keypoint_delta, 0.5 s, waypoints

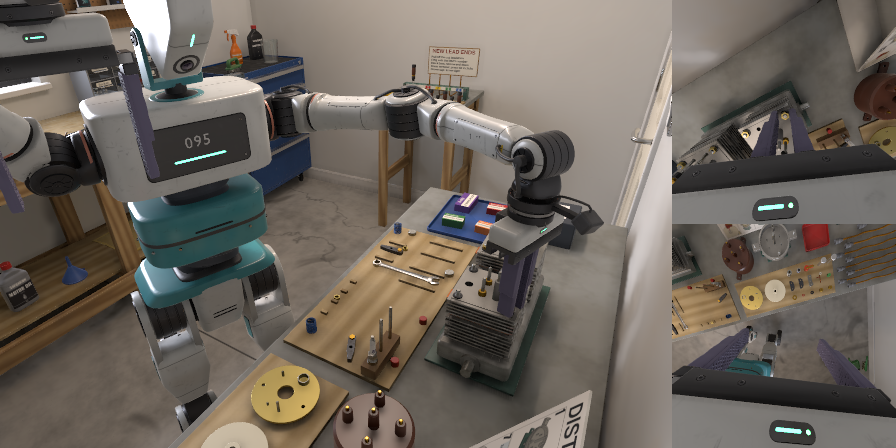R -289 192 448, 0 100 0, -84 0 -55, 128. L 267 487 557, -1 100 0, -79 -1 -62, 21. Base. Camera 652, -2 50 87, 100 5 0

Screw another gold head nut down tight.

R500500500 L499500499532500485469500516 B500500500
